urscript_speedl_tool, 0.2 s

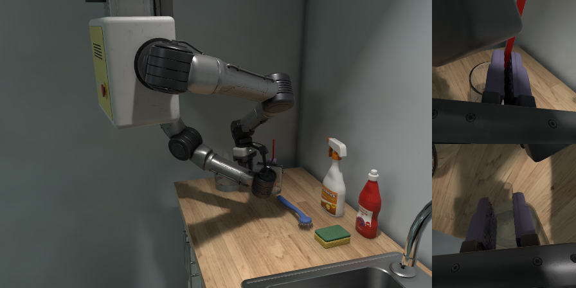R 112 559 1300, 9 99 -7, -59 0 -81, 22. L 212 523 1277, 33 -8 94, 95 0 -33, 5. Base. Camera 663, -1 32 95, 100 2 0

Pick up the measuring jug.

speedl(in_tool([0.003, -0.018, -0.082, 0.00, 0.04, -0.05]), a=5) # right
rq_move(254) # right
speedl(in_tool([0.000, 0.000, 0.000, 0.00, 0.00, 0.00]), a=5) # left
rq_move(239) # left
set_base([0.000, 0.000, 0.00])
